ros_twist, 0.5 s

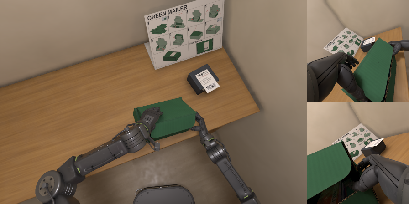R 556 -130 884, 49 84 -22, 86 -50 0, 44, tips 15 15 105, 17 67 105, 1 76 105, -10 67 102, -23 67 91. L 529 20 993, 6 -16 -99, -87 47 -13, 77, tips 3 9 102, 18 -80 106, 3 -81 105, -11 -81 102, -23 -80 90. Base. Camera 336 45 1788, 34 -3 -94, -9 -100 0

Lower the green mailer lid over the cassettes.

right_twist: {linear: {x: 0.000, y: -0.002, z: 0.000}, angular: {x: 0.01, y: 0.01, z: 0.00}}
right_gripper: {position: 0.038}
right_thumb: {thumb_x: 0.002, thumb_y: -0.002, thumb_z: 0.000}
right_index: {index_x: 0.000, index_y: 0.000, index_z: 0.000}
right_middle: {middle_x: 0.000, middle_y: 0.000, middle_z: 0.000}
right_ring: {ring_x: -0.001, ring_y: 0.010, ring_z: -0.001}
right_little: {little_x: 0.000, little_y: 0.000, little_z: 0.000}
left_twist: {linear: {x: 0.001, y: -0.121, z: 0.019}, angular: {x: -0.03, y: -0.57, z: 0.12}}
left_gripper: {position: 0.068}
left_thumb: {thumb_x: -0.001, thumb_y: -0.003, thumb_z: -0.001}
left_index: {index_x: -0.001, index_y: -0.002, index_z: 0.000}
left_middle: {middle_x: 0.000, middle_y: -0.002, middle_z: 0.000}
left_ring: {ring_x: 0.000, ring_y: 0.001, ring_z: 0.000}
left_little: {little_x: 0.000, little_y: -0.003, little_z: -0.001}
cmd_vel: {linear: {x: 0.000, y: 0.000}, angular: {z: -0.002}}
